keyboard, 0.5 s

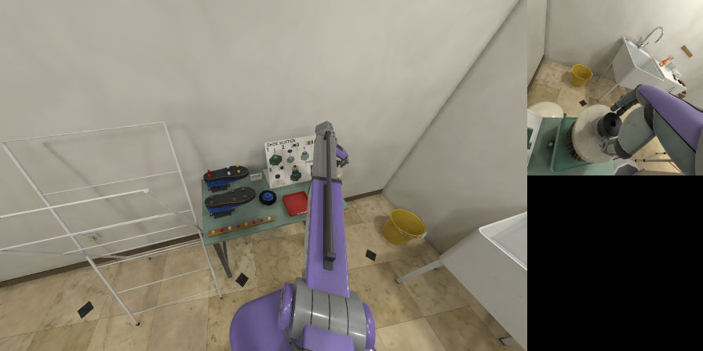R 401 638 744, -1 100 2, 96 1 -29, 51, tips 15 15 122, 24 80 123, 6 80 123, -9 32 78, -18 32 70. Base. Camera 881, 0 70 71, 100 0 0

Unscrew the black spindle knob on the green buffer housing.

> d1 f2 w1 e30 x1
